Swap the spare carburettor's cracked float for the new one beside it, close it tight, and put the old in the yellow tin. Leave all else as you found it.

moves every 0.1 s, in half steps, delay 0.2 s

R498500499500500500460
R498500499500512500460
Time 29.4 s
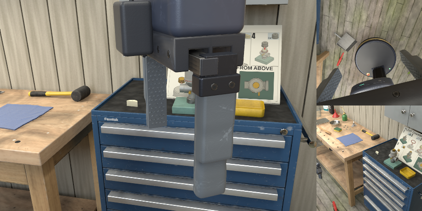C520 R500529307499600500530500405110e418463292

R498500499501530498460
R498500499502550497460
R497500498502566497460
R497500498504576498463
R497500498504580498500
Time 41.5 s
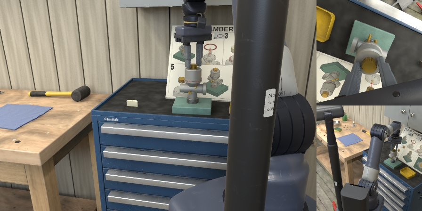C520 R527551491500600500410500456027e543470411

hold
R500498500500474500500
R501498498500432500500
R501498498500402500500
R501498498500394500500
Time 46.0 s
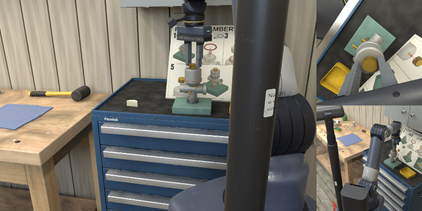C520 R527551491500600500439500580033e543470411

R501500498499608502500
R501498498500608500500
R501498498502608501500
R500498500502608501500
R501498498500606500500
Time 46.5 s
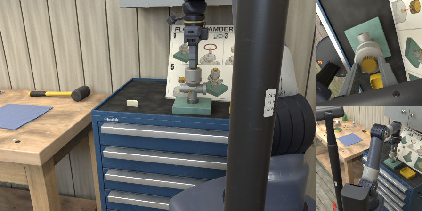C520 R527551491500600500537500593033e543470411

R501500498500606500500
R501500498502608501500
R501500498500608503500
R501498498500608503500
R501498498500606500500
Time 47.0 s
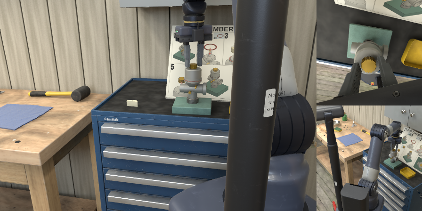C520 R527551491500600500599500516033e543470411

R501498498500608500500
R501500498502610501500
R501500498502608501500
R501498498502606501500
R500498500500606503500
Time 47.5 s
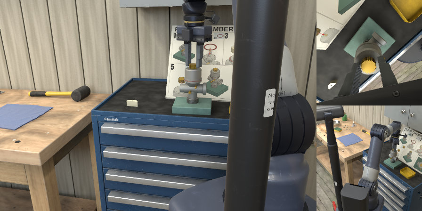C520 R527551491500600500564500423033e543470411

R501500498500608503500
R501500498500610500500
R501498498500608500500
R501498498502606501500
R501498498502608501500
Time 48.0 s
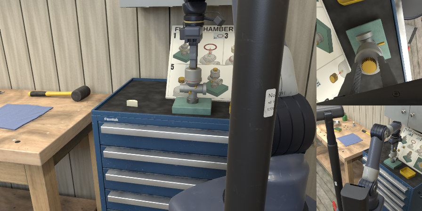C520 R527551491500600500468500405033e543470411

R501500498500602500500
R500500500500564500500
hold
R501498498
hold
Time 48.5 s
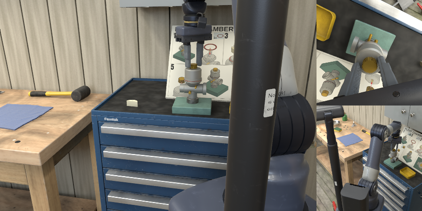C520 R527551491500600500410500456033e543470411

R501500498500500500467
hold
hold
hold
R501498498500492500500
R501498498500454500500
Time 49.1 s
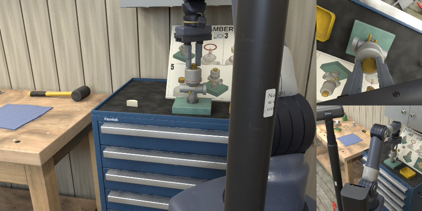C520 R527551491500600500410500456025e543470411

R501498498500414500500
R501498498500396500500
R501498498498394499500
R501498498498392499500
R501498498500392500500
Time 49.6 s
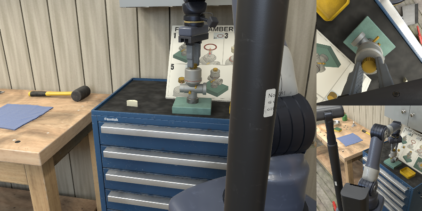C520 R527551491500600500446500416025e543470411

R501498498500390500500
R501498498500392500500
R502498497500392500500
R502498497500392497500
R502498497500394497500
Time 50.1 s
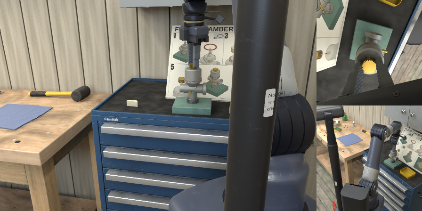C520 R527551491500600500544500410025e543470411

R502498497498394499500
R502498497498390499500
R502498497498392499500
R502498497500392497500
R504498495500390497500
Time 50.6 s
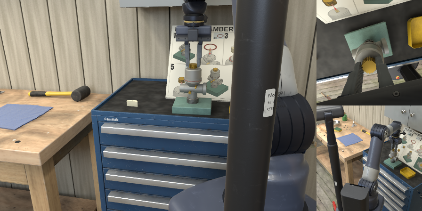C520 R527551491500600500600500492025e543470411

R504498495500392497500
R504498495500392497500
R504498495500390497500
R502498497500392497500
R502498497500392497500
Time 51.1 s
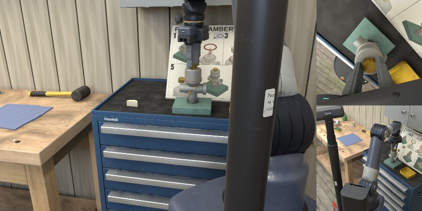C520 R526551491499600500558500581025e543470411

R504498498500394497500
R504498498501392498500
R502498497500392500500
R502498497498390499500
R502498497500392497500
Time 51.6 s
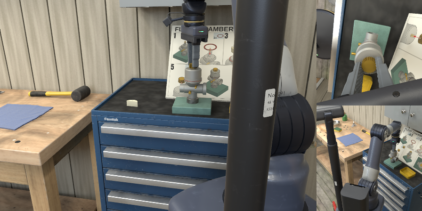C520 R526551491500600500462500592025e543470411

R502498497501392498500
R502498497500400500500
R502498497498436499500
hold
hold
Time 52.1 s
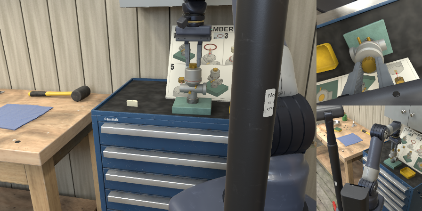C520 R527551491500600500401500516025e543470411

R502498497500500500500
hold
hold
R502498497500500500510
R502498497500500500508
hold
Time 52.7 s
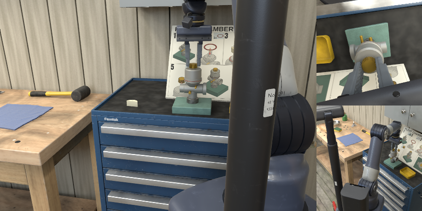C520 R527551491500600500400500507026e543470411

hold
R500500500500508500500
R500500500500546500500
R501498498500586500500
R501498498500606500500
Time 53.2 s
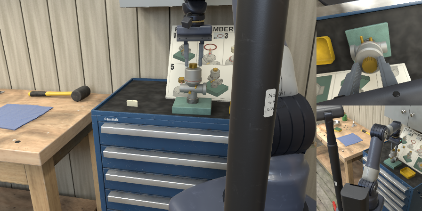C520 R527551491500600500401500513033e543470411

R501498498502608501500
R501500498502608501500
R501500498500608500500
R501500498499608502500
R501498498500610503500
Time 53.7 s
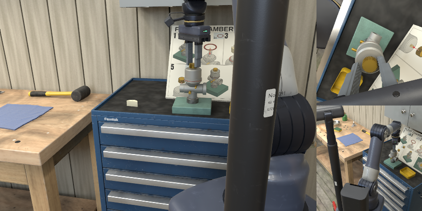C520 R527551491500600500457500590033e543470411

R503498500502608501500
R501498498500608500500
R501500498500608500500
R501500498502608501500
R501500498502606501500
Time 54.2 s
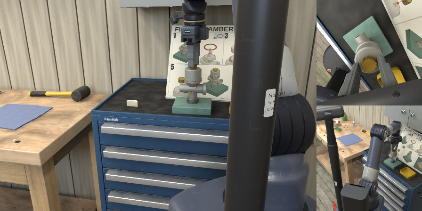C520 R527551491500600500556500583033e543470411

R501498498499608502500
R500498500499610502500
R500498500502608501500
R501498498502606501500
R501500498502606501500
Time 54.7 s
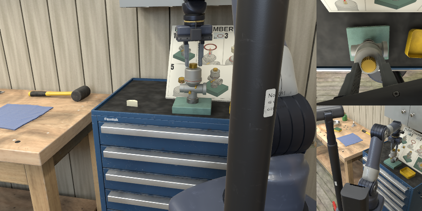C520 R527551491500600500600500495033e543470411

R501500498500608500500
R501498498499608502500
R501498498502608501500
R501500498502606501500
R501500498502608501500
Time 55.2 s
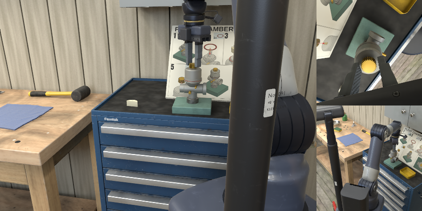C520 R527551491500600499548499412033e543470411

R501500498502608501500
R501498498500608500500
R501498498499608502500
R500500500502606501500
R501498498502598501500
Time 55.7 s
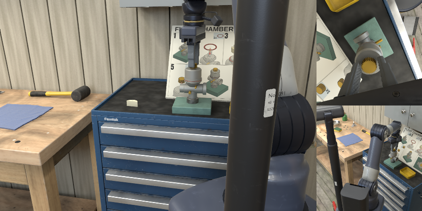C520 R527551491500600500449500414033e543470411

R501498498500562500500
R501498498500522500500
hold
R501500498500500500500
hold
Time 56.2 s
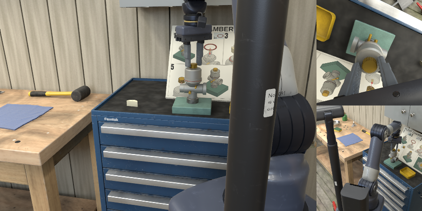C520 R527551491500600500410500456033e543470411

R501498498500500500467
R501498498
hold
hold
R501500498500492500500
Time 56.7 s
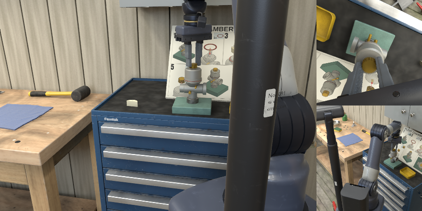C520 R527551491500600500410500456025e543470411

R501500498500454500500
R501500498500414500500
R501500498500396500500
R501500498500392500500
R501500498498390499500
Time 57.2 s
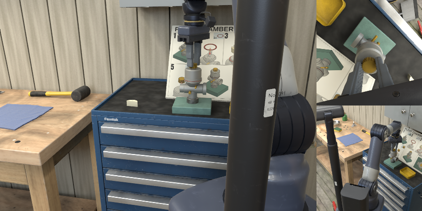C520 R527551491500600500437500422025e543470411

R501500498500392497500
R501500498501392498500
R500500497500392500500
R500500497498392499500
R501500496498392499500
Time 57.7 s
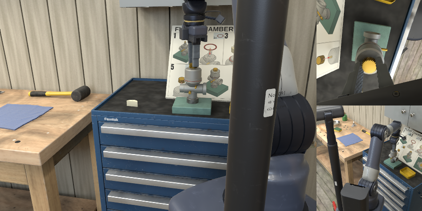C520 R527551491500600500535500406025e543470411

R501500496498392499500
R501500496498392499500
R501500496498394499500
R502500494498392499500
R504500495498392499500
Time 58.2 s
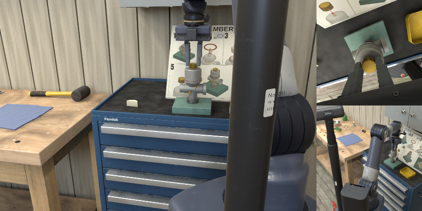C520 R527551491500600500598500482025e543470411

R504500495500392497500
R504500495500394497500
R504500495500392497500
R504500495500394497500
R504500495500394497500
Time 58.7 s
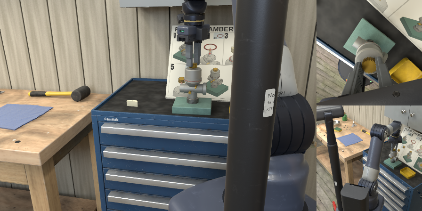C520 R526551491499600500566500575025e543470411

R505500497500392497500
R505498497500392497500
R504498498500392497500
R504498498500392497500
R504498498501392498500
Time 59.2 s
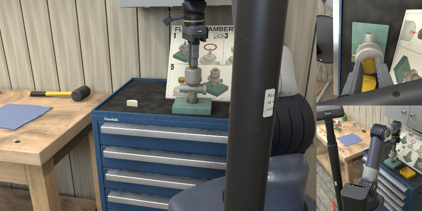C520 R526550491499600500471500596025e543470411

R504498498501392498500
R504498498501392498500
R504500498501400498500
R503500500501436498500
hold
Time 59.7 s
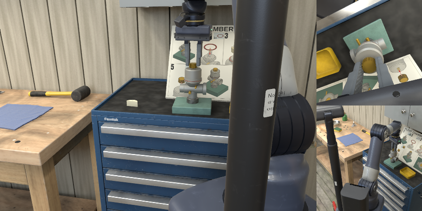C520 R526550491499600500403499525025e543470411

hold
hold
R503500500498500499510
R503500500498500499508
hold
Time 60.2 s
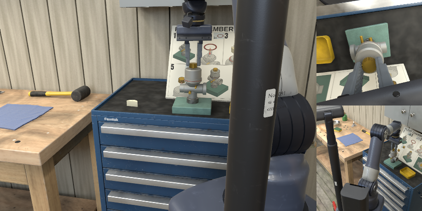C520 R527550491500600500400500507025e543470411

hold
R501498498502524501500
R501498498502568501500
R501498498500598500500
R501498498500606500500
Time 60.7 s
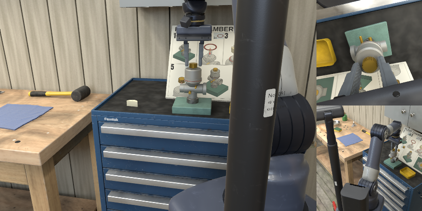C520 R527551491500600500402500522033e543470411

R501500498502608501500
R501500498502610501500
R501498498500606500500
R501498498499608502500
R501500498499608502500
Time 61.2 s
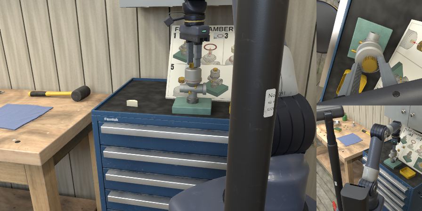C520 R527550491500600500467500594033e543470411

R501500498500606500500
R500498500502608501500
R501498498502608501500
R501500498500608500500
R501500498500606500500
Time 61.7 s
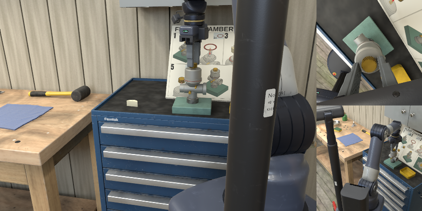C520 R527550491500600500564500577033e543470411

R501498498502608501500
R501498498502610501500
R501500498500610503500
R501500498500606503500
R501498498500608500500
